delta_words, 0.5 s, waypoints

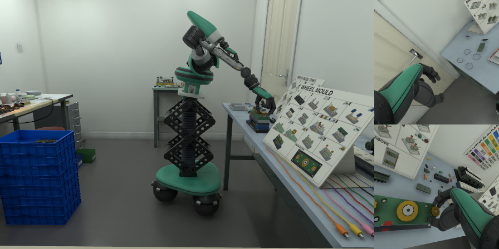R 397 263 1233, 1 100 0, 91 -1 -41, 31, tips 14 24 124, 24 70 125, 7 71 125, -10 41 64, -21 39 58. L 385 40 2194, 1 100 0, -97 1 25, 36, tips 15 -21 124, 24 -72 125, 6 -73 126, -10 -40 66, -21 -39 60. Base. Camera 1164, 0 26 97, 100 -2 0

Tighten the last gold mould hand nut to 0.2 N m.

R down 1 ccw 39 open 1t500500500i500500500m500500500r500500502l500500502 L left 1 near 1 tipaway 0 close 1t500500500i500500500m500501500r500500499l500500500 B500500500
